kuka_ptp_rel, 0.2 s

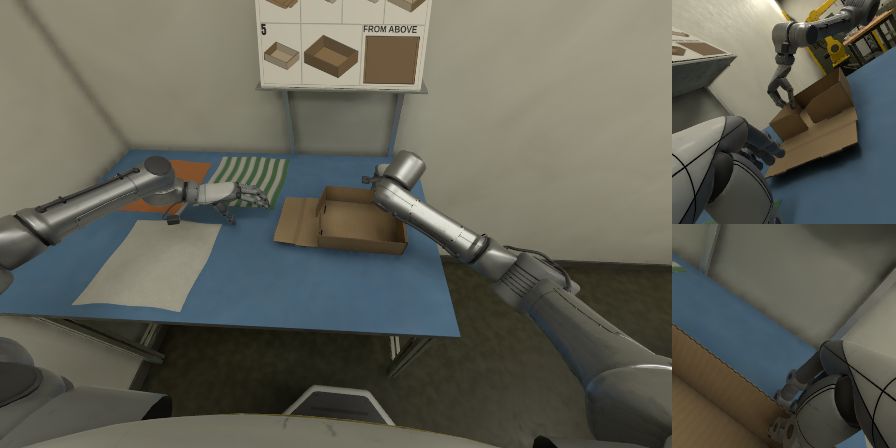R joints 45 26 -49 92 18 -72 58, 736 -74 855, 8 8 -99, 99 6 9, 0, tips 17 42 134, 25 55 134, 4 54 135, -12 54 130. L joints 33 68 -41 93 130 -44 -70, 618 317 852, 16 -38 -91, -36 84 -42, 104, tips 9 10 133, 25 -112 135, 7 -113 135, -11 -113 131. Torso joints 720. Base. Head 5 50. Camera 133 9 1414, 64 5 -77, 9 -100 0

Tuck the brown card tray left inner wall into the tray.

R: PTP_REL {A1 -1.31, A2 0.85, A3 2.08, A4 1.33, A5 1.48, A6 1.81, A7 0.47}
